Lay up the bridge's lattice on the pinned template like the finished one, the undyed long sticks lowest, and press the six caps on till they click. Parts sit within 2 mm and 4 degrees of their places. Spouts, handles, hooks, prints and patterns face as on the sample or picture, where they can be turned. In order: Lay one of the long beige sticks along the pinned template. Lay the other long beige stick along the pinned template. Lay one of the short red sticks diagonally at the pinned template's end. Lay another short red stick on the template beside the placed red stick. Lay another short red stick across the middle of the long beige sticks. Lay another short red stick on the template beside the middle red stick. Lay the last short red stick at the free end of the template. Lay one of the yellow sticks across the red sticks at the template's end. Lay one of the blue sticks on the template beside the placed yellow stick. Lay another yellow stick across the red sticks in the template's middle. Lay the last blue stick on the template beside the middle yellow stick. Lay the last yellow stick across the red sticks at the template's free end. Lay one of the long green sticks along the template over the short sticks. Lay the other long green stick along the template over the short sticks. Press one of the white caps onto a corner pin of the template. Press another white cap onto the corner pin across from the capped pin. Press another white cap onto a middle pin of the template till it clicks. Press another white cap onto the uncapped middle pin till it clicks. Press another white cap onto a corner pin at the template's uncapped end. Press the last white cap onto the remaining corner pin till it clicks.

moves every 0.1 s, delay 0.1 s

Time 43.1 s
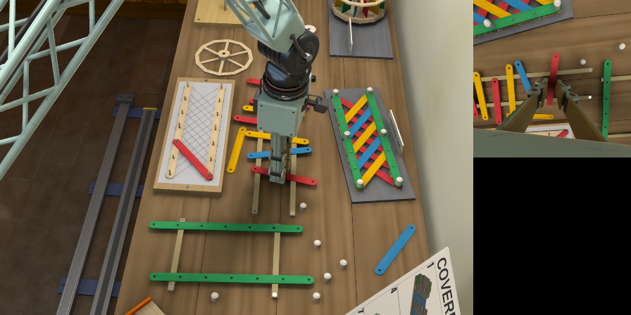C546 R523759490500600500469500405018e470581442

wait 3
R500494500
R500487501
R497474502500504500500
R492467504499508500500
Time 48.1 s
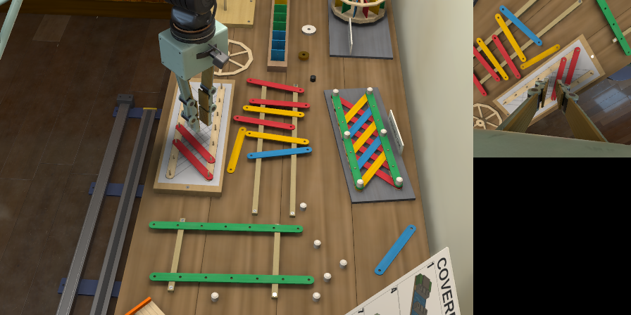C546 R480745517500600500427500431022e439569454

R543498518500481500500
R543501519500481500500
R544502519501480499500
R543503519501480499500
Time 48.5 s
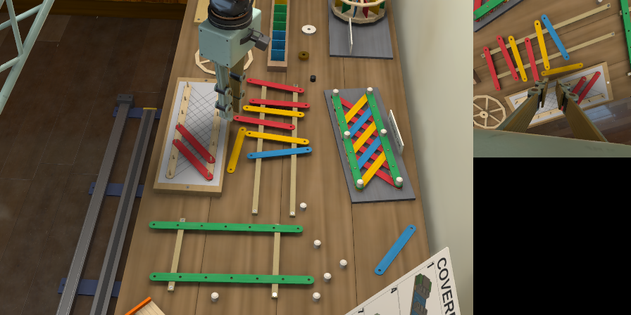C546 R498743524499600499449499414022e448576456

R542505518501481498500
R535514514501485498500
R525520510501489498500
R513520506501494498500
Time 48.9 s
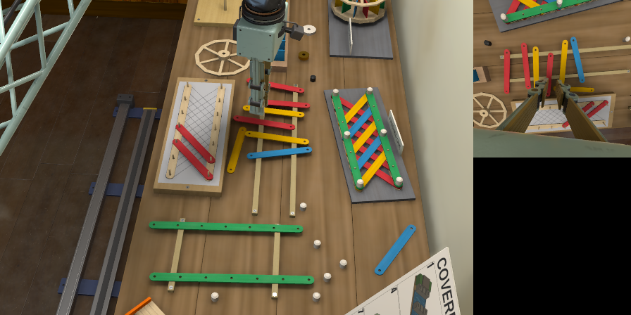C546 R514747531499600499472499404022e457586459

R505515502
R500507500
hold
hold
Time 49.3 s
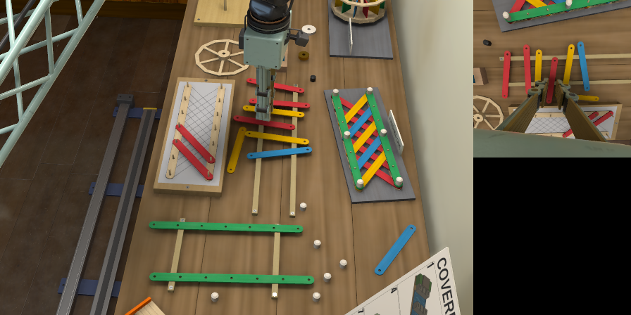C546 R516752532500600499475499403022e460591462

hold
R500506500
R500512501
R500516501
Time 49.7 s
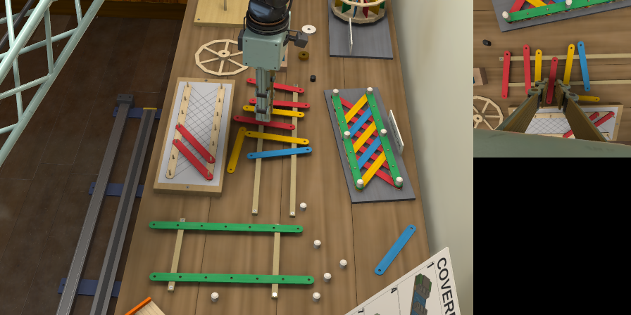C546 R516753532500600500475500403022e460591462

R499515500
R500511500
R500508500
R500505500
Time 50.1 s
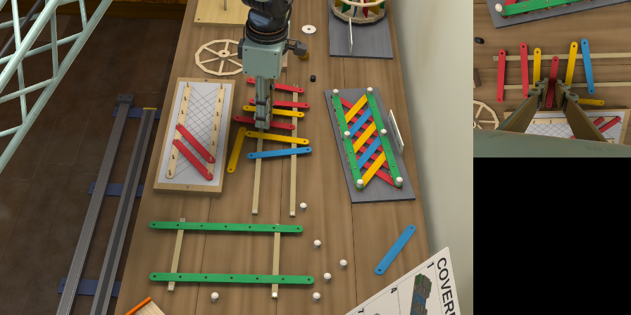C546 R516759532500600500475500403022e461595464

hold
hold
R500503500500500500490
R500503500500500500490
R500503500500500500490
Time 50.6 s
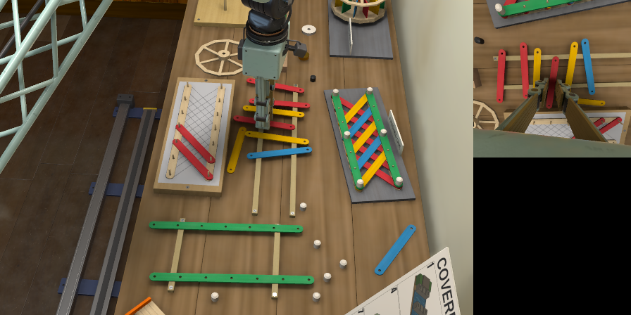C546 R516759532500600500475500403022e462595464

R500503500500500500497
hold
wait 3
R500497500
R499491500500501500500
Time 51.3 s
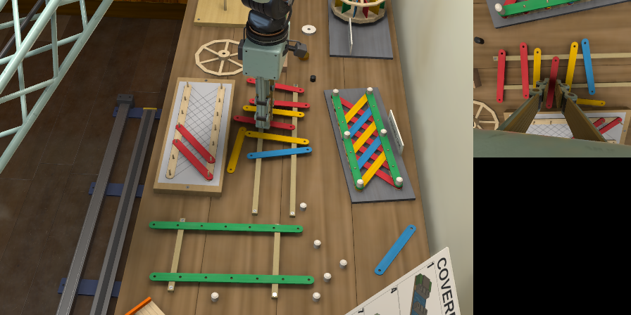C546 R516759532500600500475500403018e462595464

R498478500500505500500
R496469499500509500500
R486468497500513500500
R473474494500517501500
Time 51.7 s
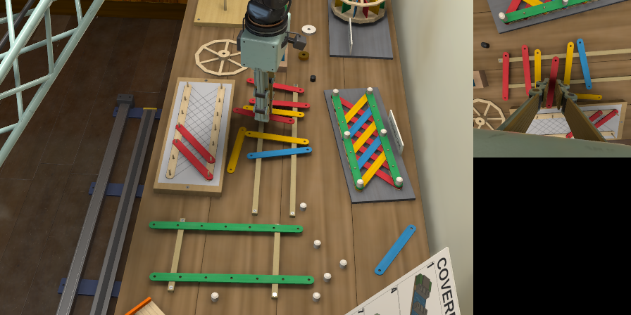C546 R515751532501600500469500405018e459590461

R464483493500519501500
R460491492499519500500
R457498492499518501500
R457500492499518501500
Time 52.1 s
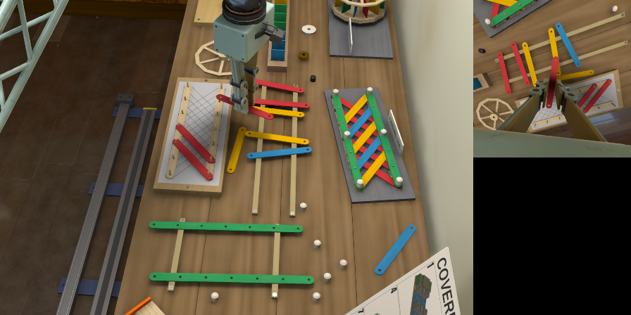C546 R502744529501600501445501416018e450579458

R458501491499519501500
R458503492499518501500
R464508492499515502500
R472513494499510502500
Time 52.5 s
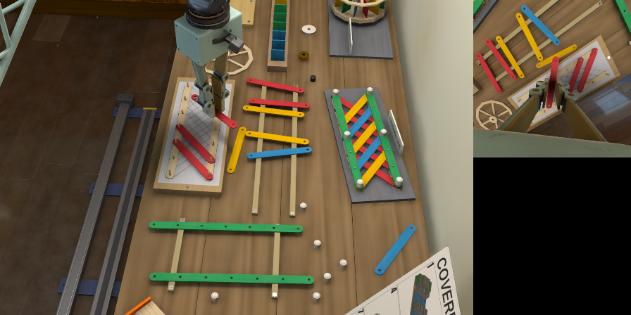C546 R484744526501600501425502434018e440573458

R484515496499505502500
R494513499500502501500
R500507500
hold
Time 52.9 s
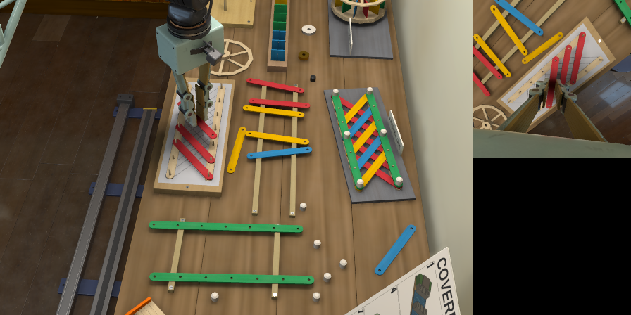C546 R476749524501600500419501442018e438573460

hold
hold
R499502500
R499503500
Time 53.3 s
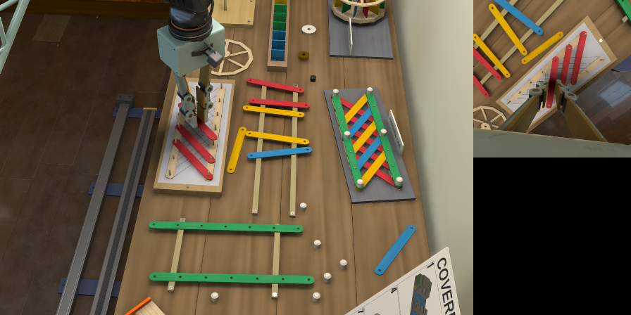C546 R477750524500600500419500442018e438574460

R500504500500499500500
R500505500
R500507500
R500508500
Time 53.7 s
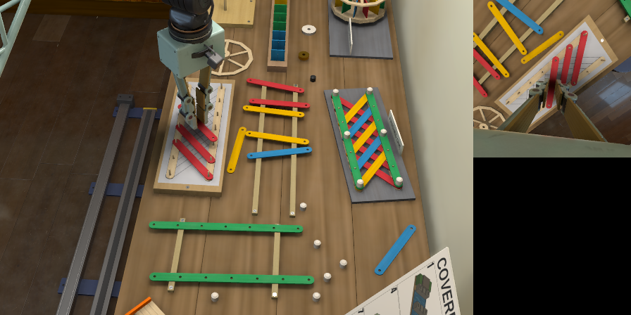C546 R476752524500600500419500441018e439575461

R500508500
R500507500
R500506500
R500504500
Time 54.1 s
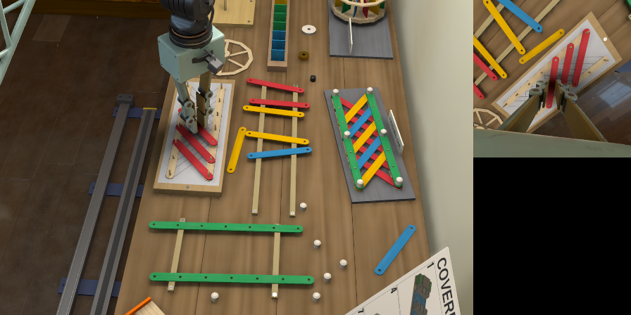C546 R476755524500600500419500441018e439577462

hold
hold
hold
R500500500500500500504
hold
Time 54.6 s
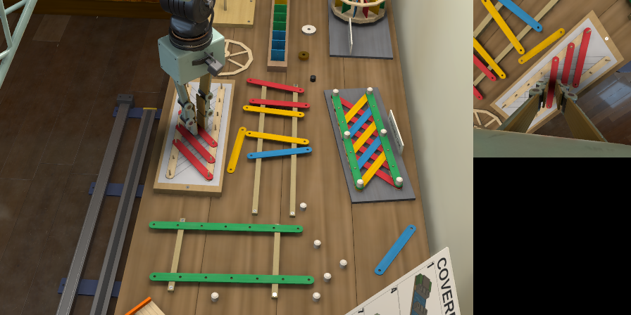C546 R476756524500600500419500441018e440577463

hold
hold
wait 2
R500494500
R501488500
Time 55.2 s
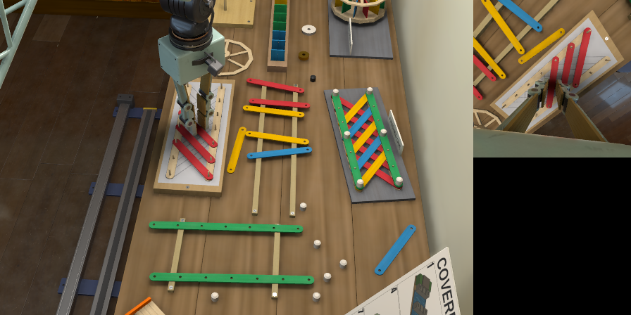C546 R476756524500600500419500441022e440577463

R504477503500498500500
R510472508500496500500
R522476519499491500500
R534485530499487500500
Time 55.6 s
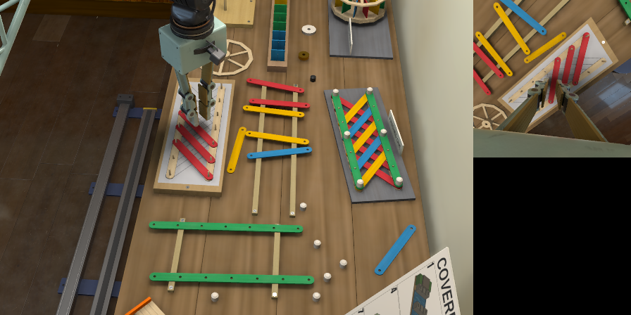C546 R478748526500600501421501439022e438573460

R541495536500485501500
R542499536500485500500
R543501536501484499500
R543502537501484499500
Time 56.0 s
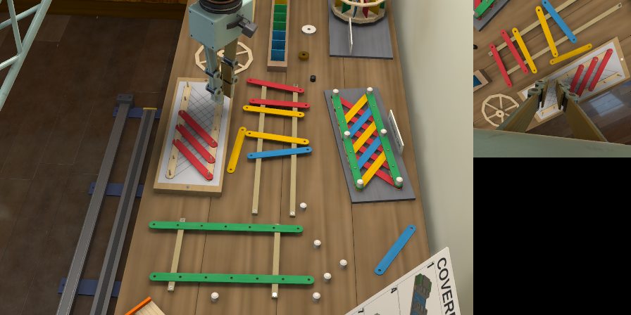C546 R494743539499600499435499424022e446582464

R544501536502485499500
R543502537502485499500
R541504536502485498500
R540508535502486498500
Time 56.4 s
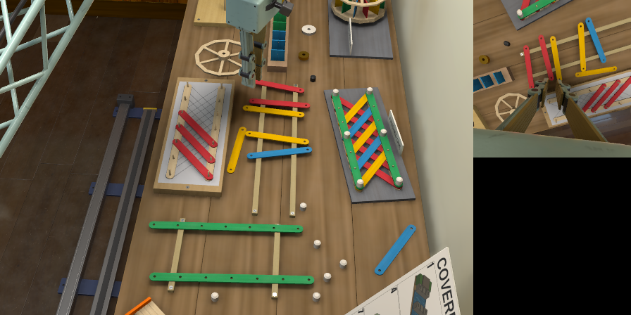C546 R511743553498600499453498412022e455598471

R532514528502489498500
R523520519502492498500
R512520510
R505516504
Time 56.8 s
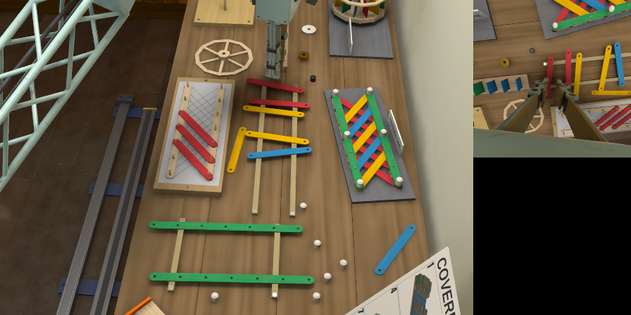C546 R524748565499600498468498405022e463616478

R501509501
hold
hold
R499506501500500500505
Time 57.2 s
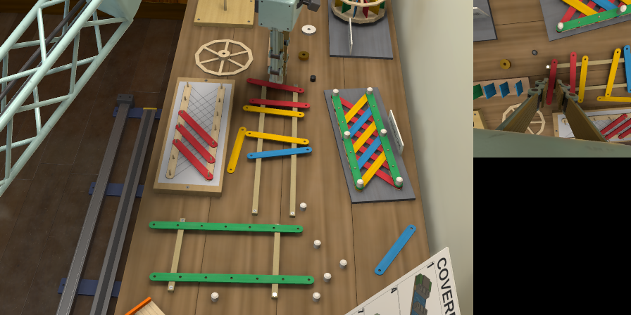C546 R526752566500600500469500405022e463618478

R499512501
R500516501
R500514500
R500511500
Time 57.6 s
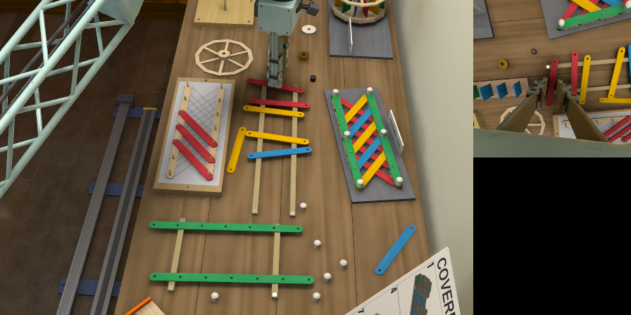C546 R526756566500600499469499405027e464621479

R500509500
R500504500
hold
hold
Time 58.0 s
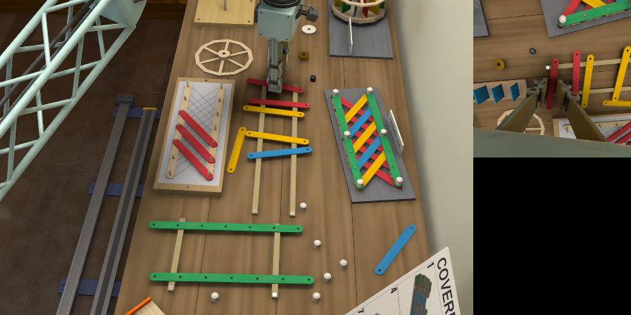C546 R526759566500600500469500405027e464623480

R500500500501500500489
hold
hold
hold
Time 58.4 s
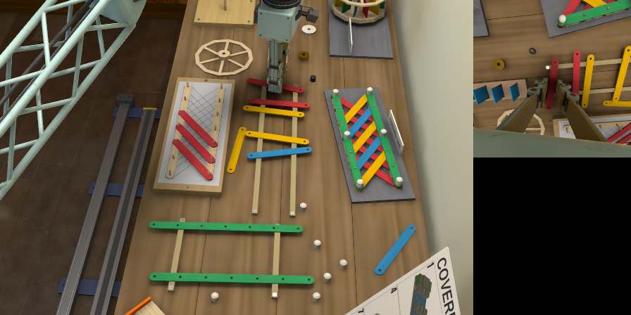C546 R526759566500600500469500405019e464622480

hold
hold
R500494500
R499486500
R497473498500504500500
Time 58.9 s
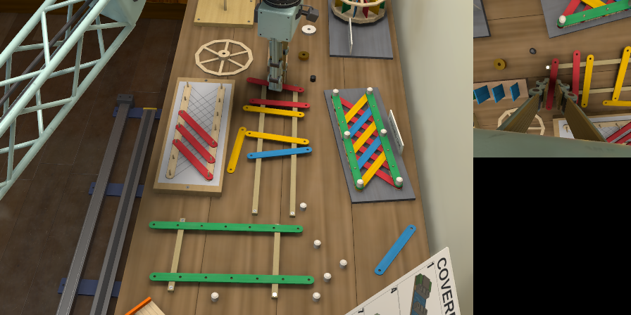C546 R526758566500600500469500405018e464622480

R492465495500508500500
R478467485499513500500
R463477476499516500500
R454488470499517500500
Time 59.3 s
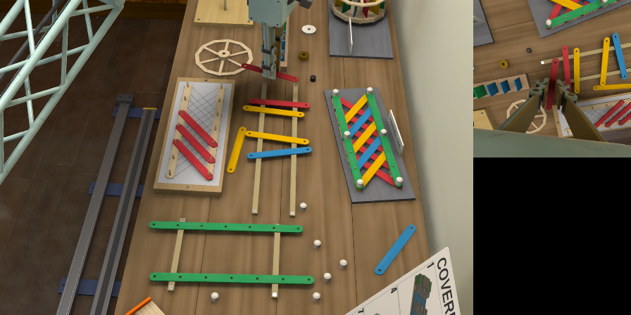C546 R519746562500600501457501410018e460610476

R452494468499517501500
R451499468499517502500
R451501468499518502500
R451501468498518502500
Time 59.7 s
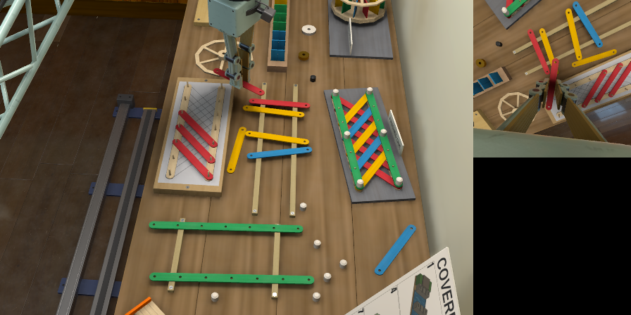C546 R499744549501600502436502424018e449590469

R452503470498516502500
R459508474498513502500
R470513480498509502500
R483516489498505502500
